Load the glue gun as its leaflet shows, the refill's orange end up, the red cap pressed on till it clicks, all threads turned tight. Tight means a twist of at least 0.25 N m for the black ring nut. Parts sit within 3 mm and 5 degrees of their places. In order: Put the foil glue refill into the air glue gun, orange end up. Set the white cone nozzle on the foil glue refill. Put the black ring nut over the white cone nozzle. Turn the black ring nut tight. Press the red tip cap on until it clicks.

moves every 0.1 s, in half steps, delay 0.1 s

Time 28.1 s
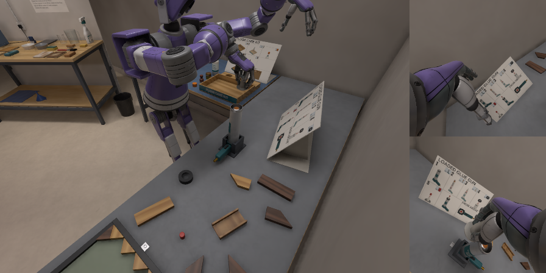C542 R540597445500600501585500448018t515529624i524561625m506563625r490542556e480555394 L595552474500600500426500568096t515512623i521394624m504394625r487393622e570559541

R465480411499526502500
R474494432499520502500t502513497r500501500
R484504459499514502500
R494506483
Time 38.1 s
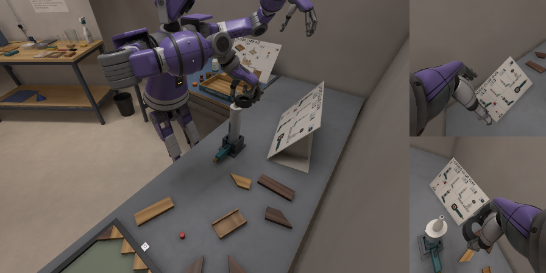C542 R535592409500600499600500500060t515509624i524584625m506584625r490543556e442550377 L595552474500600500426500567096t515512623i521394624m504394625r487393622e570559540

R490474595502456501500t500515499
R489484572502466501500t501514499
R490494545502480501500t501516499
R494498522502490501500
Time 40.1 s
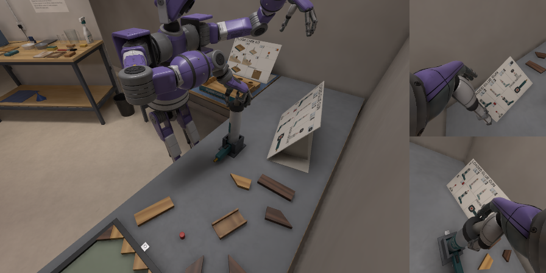C542 R533613428500600500600500495060t515509624i524584626m506585625r490543556e451562377 L595552474500600500426500567096t515512623i521394624m504394625r487393622e570559541

R500504500500608500500t502519498m500490498e588484539
R498504499499610502500
R497502501499608502500t502518499m500491499e592460561
R499502502499608502500t501516499i499492500m500492499e585426574
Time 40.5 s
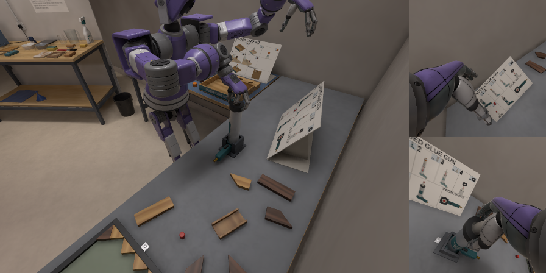C542 R533613428501600501567500426060t515510624i524584625m507585625r490543556e468560384 L595552474500600500426500567096t515512623i521394624m504394625r487393622e570559540

R499504502499608502500t501515499e575408582
R497504501499610502500e564422582
R497502501501612503500t501516499e554444579
R497502501501608503500e543472566
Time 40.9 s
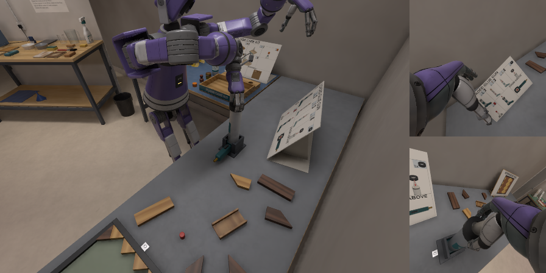C542 R533613428501600500494500400060t515509624i524584625m507585625r490543556e483545400 L595552474500600500426500567096t515512623i521394624m504394625r487393622e570559540

R499502502502606501500e537520537
R499502502502608501500t501517498i499491499m500491499e529566510
R499502502502608501500t501518498
R499502502502608501500
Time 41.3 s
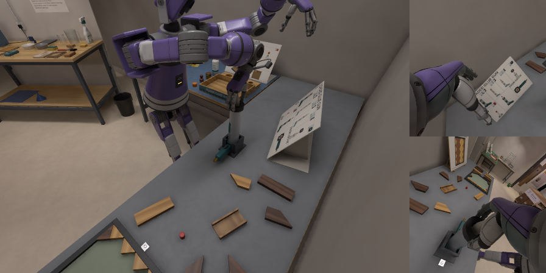C542 R533613428501600500426501433060t515509624i524584625m507585625r490543556e491547408 L595552474500600500426500567096t515512623i521394624m504394625r487393622e570559540

R499502502502610501500t501517499
R499502502502608501500t501516499m500492499e496510491
R500502500502608501500t500515499i498492500e487492483
R500502500500606500500t500515499
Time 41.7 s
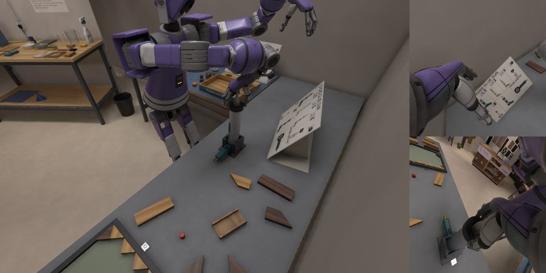C542 R533613428500600500400500505060t516509625i524584625m507584625r490543556e492553408 L595552474500600500426500567096t515512623i521394624m504394625r487393622e570559541

R500502500502574501500
R499502502503530499500t500517499i499492500
Rt501520498i499491500m500491499
Rt501521498
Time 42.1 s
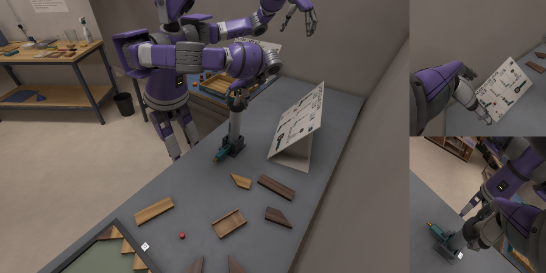C542 R533613428500600500412500547060t515509625i524583625m507584625r490543556e488553403 L595552474500600500426500567096t515512623i521394624m504394625r487393622e570559540

R501502503t501518498i499492499m500492499
R502502501500498500500t500508500i500497500m500497500
Rt500499500i500501500m500501500
R501502503500496500500t500499500
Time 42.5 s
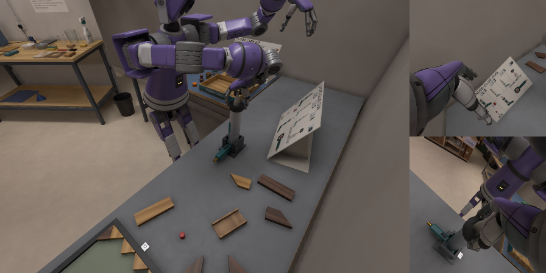C542 R533613428500600500412500547061t515508624i524584625m507584625r490543556e488553403 L595552474500600500426500567096t515512623i521394624m504394625r487393622e570559540

R499502502500492500500t500498500i499502500m500502500
R499500502501460498500t499498500i500503500m500503500
R499500502501422498500t499496500i500505500m500505500
R501500503500398500500t499495500i500506500m500505500r500498504e521504528
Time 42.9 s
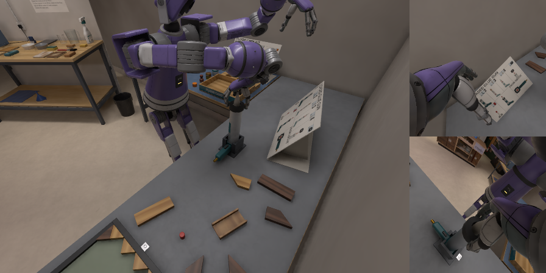C542 R533614428501600501404501528067t515505624i524587625m507587625r490543556e489553404 L595552474500600500426500567096t515512623i521394624m504394625r487393622e570559540

R502500501497394501500t500497500m499504500r500497506
R501500498498392499500r500497507
R499498497498392499500r500499506
R500498500498392499500r500500504e489462499
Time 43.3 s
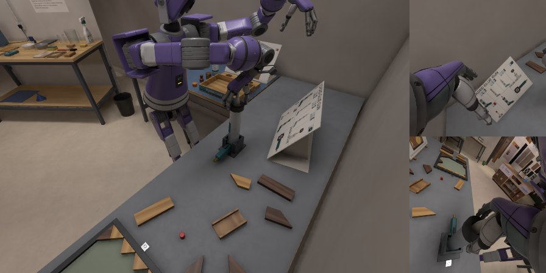C542 R533614428501600501412501453075t515502625i524592626m506592625r490540562e492552409 L595552474500600500426500567096t515512623i521394624m504394625r487393622e570559540

R500500500497396501500
R500500500499394502500r500500501
R500500500500392500500
R500498500500394500500
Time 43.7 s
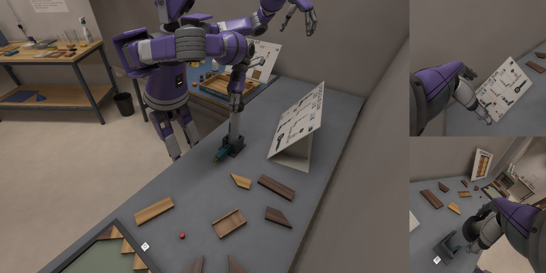C542 R533614428500600500471500404075t515501624i524592625m506592625r490540565e488545406 L595552474500600500426500567096t515512623i521394624m504394625r487393622e570559540

R498500499500396500500
R498500499500396500500
R500500500500394500500
R500500500500394500500
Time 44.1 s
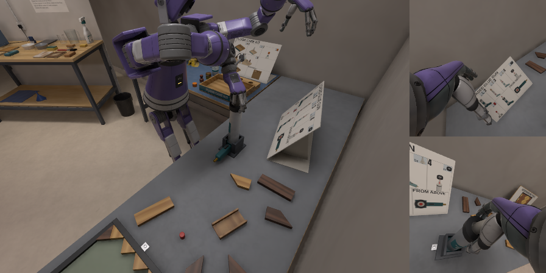C542 R533613428500600500547500412075t515501624i524592625m506592625r490540566e478541397 L595552474500600500426500568096t515512623i521394624m504394625r487393622e570559540

R500500500500396500500e415504443
R500500500502394501500
R499500497503394499500
R499500497503406499500e433508469
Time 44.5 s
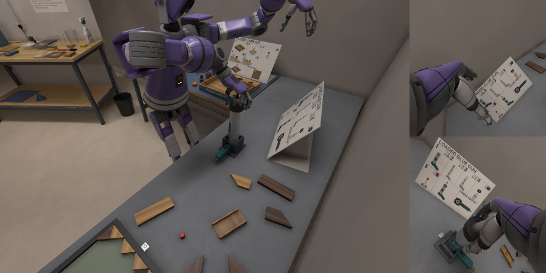C542 R533613429499600499595500470075t515501624i524592625m506592625r490540566e461541385 L595552474500600500426500568096t515512623i521394624m504394625r487393622e570559541

R502500497503416499500
R504500498503428499500
R504498498501458498500
R502498497501486498500
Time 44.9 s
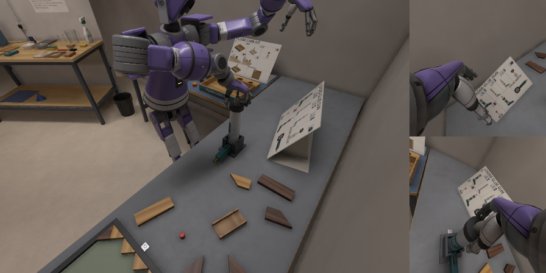C542 R533614428500600500596500528075t515501624i524592625m506592625r490540566e451542381 L595552474500600500426500567096t515512623i521394624m504394625r487393622e570559540

R500500500
hold
Rt500502500i500498500m500497500
Rt500508500i500496500m500495500
Rt500505500i500495500m500495500
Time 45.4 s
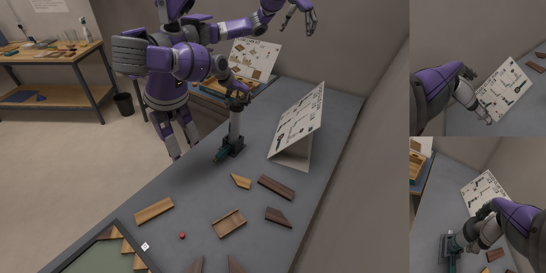C542 R533613428501600500595499530073t515502624i523591625m506590625r490540566e450543381 L595552474500600500426500567096t515512623i521394624m504394625r487393622e570559540

Rt500504500i500495500m500495500
Rt500504500i500495500m500495500
Ri500496500
Rt500501500i501500500m500499500
Rt500513499i500494500m500494499r500500499
Rt501527496i499487499m500487498r500500497
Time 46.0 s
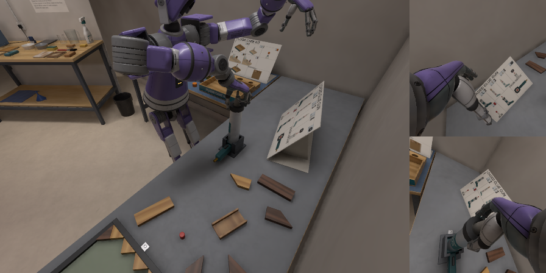C542 R533613428501600500595499530063t515507624i524585625m506585625r490540566e450543381 L595552474500600500426500567096t515512623i521394624m504394625r487393622e570559540

Rt502537493i498482498m500482496
R500500500499504502500t502534493i498483498r500500497
R500500500499532502500t502532494r500500497
R500500500500564500500t502526496i499486499m500486498e519502506
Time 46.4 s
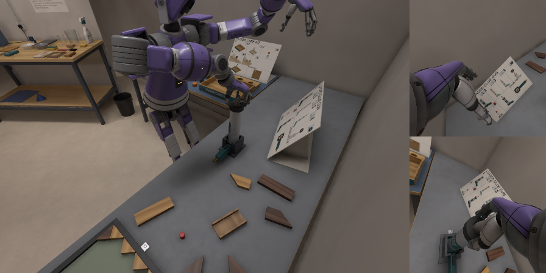C542 R533614428500600500596500526059t515510624i524584625m506584625r490540562e450543381 L595552474500600500426500567096t515512623i521394624m504394625r487393622e570559540

R500500500500584500500t501518498i499490499m500489499r500500497
R500502500502598501500t501513499i499492499m500492499r500501497
R502502501500604500500t501510500i499494500m500493500
R502500501500606500500t501508500i499495500m500494500r500501498e588486552
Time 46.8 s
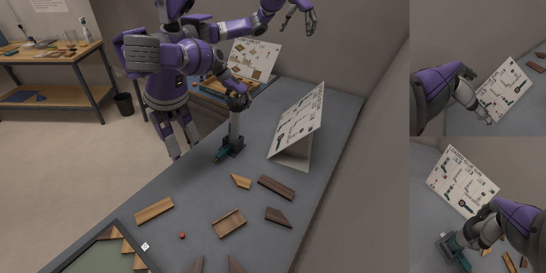C542 R533614428500600501593500463060t515509624i524583625m506585625r490541558e458543383 L595552474500600500426500567096t515512623i521394624m504394625r487393622e570559540

R499500502500606500500t501510499m500494499r500501499
R497502501499606502500t502517499i499492500m500491499r500501499
R497502501501608503500t502525497i499488499m500487498
R499502502501608503500t502528496i498486499m500485497e567512556
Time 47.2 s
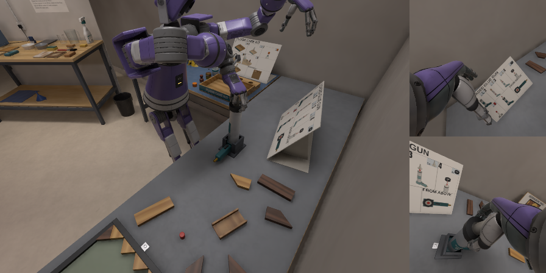C542 R533614428501600500541500409060t515509624i524584626m506584625r490542557e475542394 L595552474500600500426500567096t515512623i521394624m504394625r487393622e570559540

R498502503501610503500t502526496m499486497r500501499e560498564
R498502503501608503500t502524497i498488499e548486562
R499500502501606503500t502523497m500488498
R499500502502608501500t501522497i499489499m500489498e530552517
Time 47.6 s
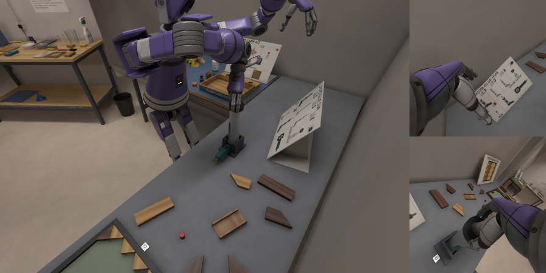C542 R533614428501600500463500407059t516509625i524583626m506584625r490543556e487541406 L595552474500600500426500567096t515512623i521394624m504394625r487393622e570559540

R499500502502606501500t501521497i499490499e520574497
R500502500500606500500t500520498
R500502500500606500500t500519498m500489498
R499500502500608500500t500519498m500490498e497512494
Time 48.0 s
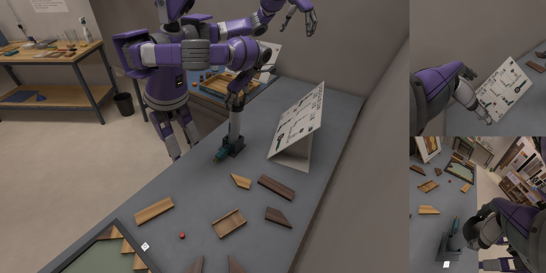C542 R533614428500600500408500460059t516509625i524583625m506584625r490543556e492552408 L595552474500600500426500567096t515512623i521394624m504394625r487393622e570559540

R499502502501604498500t500518498i499491499e488496484
R502500501501606498500
R500500500502588501500
R500500500502546501500t500518499i499492500m500491499
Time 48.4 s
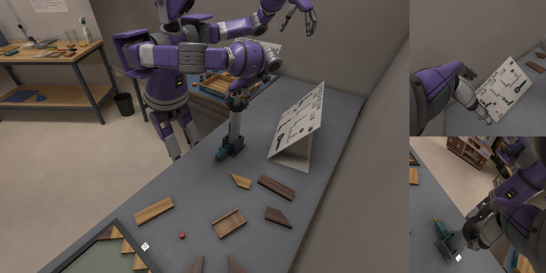C542 R533614428500600500406500535060t516509624i524583625m506584625r490543556e490554405 L595552474500600500426500567096t515512623i521394624m504394625r487393622e570559540

Rt500517499m500492499
hold
Rt500520498i499491500m500490499
Rt500524497i499489499m500489498
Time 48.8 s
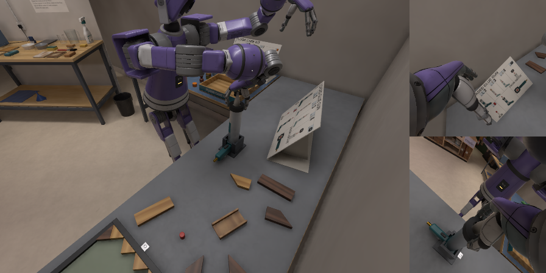C542 R533614428500600500412500547060t516508625i524583626m506584625r490543556e488555402 L595552474500600500426500567096t515512623i521394624m504394625r487393622e570559540

Rt500514499i499494499m500494499
Rt500501500i500499500m500499500
R501500503500496500500t500499500i500501500m500501500
R499500502500494500500t500498500i500502500m500502500
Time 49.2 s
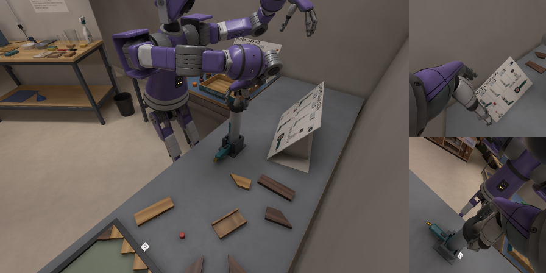C542 R533614428500600500412500547062t516507625i524583625m507584625r490543556e488555402 L595552474500600500426500567096t515512623i521394624m504394625r487393622e570559540

R500500500498476499500t499499500i500502500m500503500
R500500500498436499500t499498500i500503500m500503500
R499500502500406500500t499495500i500507500m500506500r500499503
R499500502500394500500t499496500i499506500r500498506e518500524
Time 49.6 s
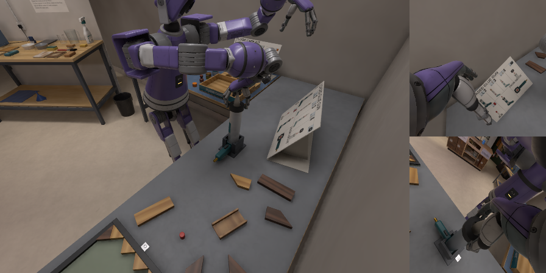C542 R533614428500600500402500518067t516505625i524586625m507587625r490543556e490554405 L595552474500600500426500567096t515512623i521394624m504394625r487393622e570559540

R500500500498392499500r500497507
R501500498498392499500t499500500r500498506
R501498498498392499500r500499504e493464501
R500500500498394499500r500500503e486438504
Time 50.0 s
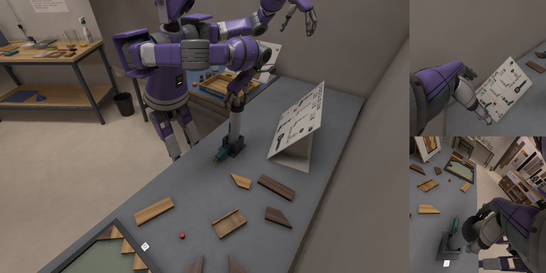C542 R533614428501600501418501443075t515502625i523592625m507591625r490540564e492552408 L595552474500600500426500568096t515512623i521394624m504394625r487393622e570559540

R500500500498394499500e477426501
R500498500498394499500
R498500499499394502500
R498500499499394502500
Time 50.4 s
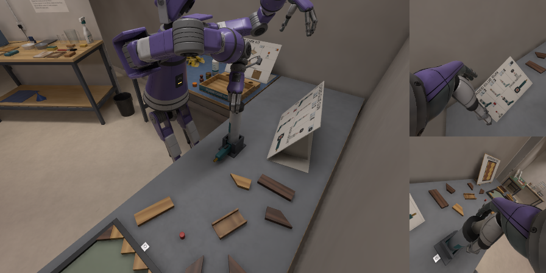C542 R533614428501600500483500402075t515502625i523592625m507591625r490540566e487540407 L595552474500600500426500567096t515512623i521394624m504394625r487393622e570559540

R500500500500396500500
R500498500500394500500
R500500500500394500500
R500500500501394498500
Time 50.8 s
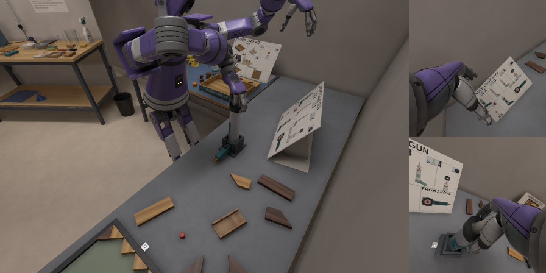C542 R533614428500600499556500417075t515502625i523592625m507591625r490540566e476537397 L595552474500600500426500568096t515512623i521394624m504394625r487393622e570559540

R501500498503394499500
R499500497502396501500
R499500497500402500500e428510464
R501500498501414498500
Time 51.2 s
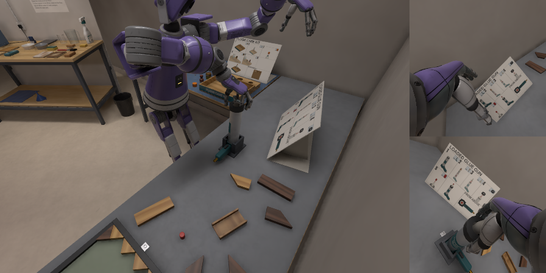C542 R533614429500600499598500481075t515502625i523592625m507591625r490540566e459539385 L595552474500600500426500568096t515512623i521394624m504394625r487393622e570559540

R501500498503424499500
R504500498503442499500
R504498498503474499500e494496499
R503500499502494501500
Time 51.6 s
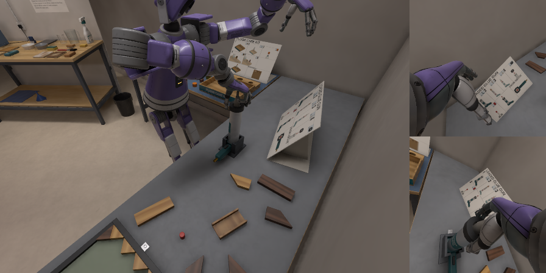C542 R533614428501600500595499530075t515502625i523592625m507591625r490540566e451539382 L595552474500600500426500567096t515512623i521394624m504394625r487393622e570559541

hold
hold
hold
Rt500505500i500496500m500495500
Rt500509500
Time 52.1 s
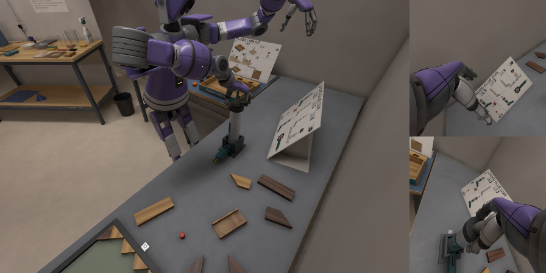C542 R533614428500600500595500531075t515502625i523592625m507591625r490540566e451539382 L595552474500600500426500567096t515512623i521394624m504394625r487393622e570559540

Rt500504500i500496500m500495500
Rt500504500i500495500m500495500
Rt500498500
Rt500499500i500501500m500499500
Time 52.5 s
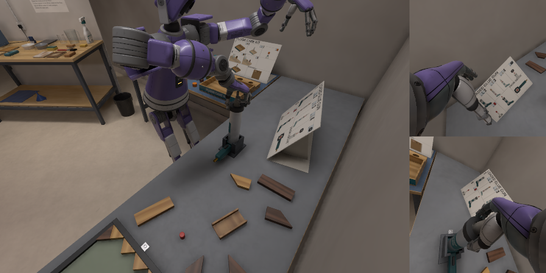C542 R533614428500600500595500531064t515507625i523587625m506586625r490540566e451539382 L595552474500600500426500567096t515512623i521394624m504394625r487393622e570559540

Rt501513499i500496500m500494499r500500499
Rt502528497i499489500m500488498r500500497
Rt502537493i499482498m499482496
Rt502534493i499484498r500500497
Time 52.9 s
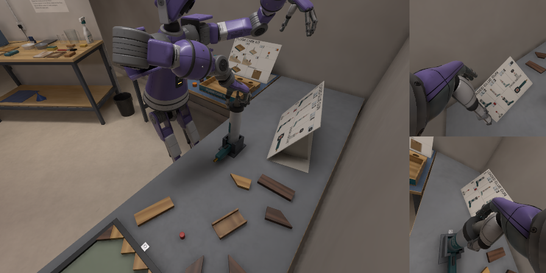C542 R533614428500600500595500531060t515509624i523584626m507584625r490540564e451539382 L595552474500600500426500568096t515512623i521394624m504394625r487393622e570559540

R500500500500516500500i499483498m499481496r500500497e499508497
R500500500499546502500t501530494i499485498m500483496e507530492
R500500500500570500500t501524497i499488499m500487498r500500497e517538494
R500500500500588500500t501518498i499492499m500490498r500501497
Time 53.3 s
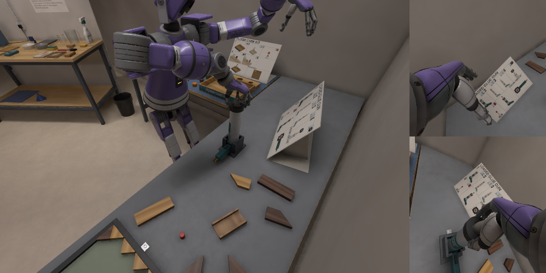C542 R533614428500600500600500510059t515510624i524583625m506584625r490540561e452541382 L595552474500600500426500567096t515512623i521394624m504394625r487393622e570559541

R500500500500598500500t501513499i499494500m500492499
R502500501500604500500t501509500i499496500m500494500r500501497
R499500502500608500500t501507500i500497500m500495500r500501498
R499500502499608502500t501511500i500495500m500492499e592492561
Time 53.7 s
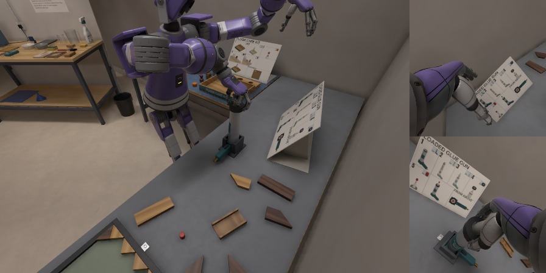C542 R533614428501600501581500442061t514509624i524584626m506585626r490541557e463544385 L595552474500600500426500567096t515512623i521394624m504394625r487393622e570559541

R499500502499608502500t501517498i499492499m500489498r500501500e586486567
R497500501499608502500t502526496i499487499m500485497
R497500501499608502500t502529495i498486498m499483496e564502562
R497500501501608503500t502527496i499487499m499485497r500501499e554492563
